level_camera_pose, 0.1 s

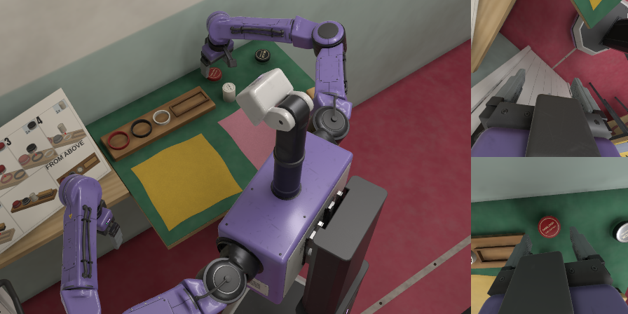R -96 1480 1377, -12 98 15, 76 0 65, 79. L -369 1364 699, 0 100 0, 93 0 -36, 94. Base. Camera 2368, -2 82 57, 100 2 0
R476870594488598515576500565079 L408841425500600500593500464094 B500500500

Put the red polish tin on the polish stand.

R475877595487598515576501565079
